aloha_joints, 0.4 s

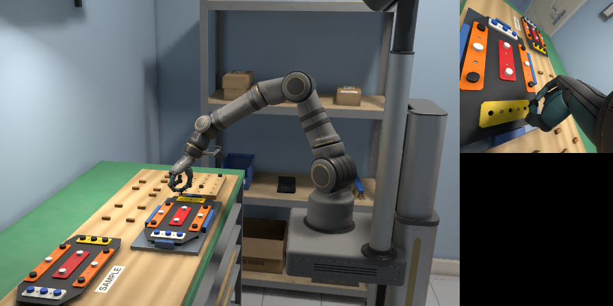R joints 42 24 32 103 30 40 -80, 515 -22 66, 0 0 -100, 72 70 0, 5, tips 15 27 90, 15 50 92, 6 38 53. Torso joints 496. Base. Camera 155 1283 608, 15 -94 -30, -99 -16 1
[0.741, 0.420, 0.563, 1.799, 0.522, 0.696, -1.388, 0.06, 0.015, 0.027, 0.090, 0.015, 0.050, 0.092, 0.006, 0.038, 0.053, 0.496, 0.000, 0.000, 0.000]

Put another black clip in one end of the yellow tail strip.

[0.740, 0.429, 0.563, 1.802, 0.521, 0.685, -1.394, 0.00, 0.015, 0.034, 0.087, 0.016, 0.044, 0.088, 0.006, 0.038, 0.053, 0.496, 0.000, 0.000, 0.000]
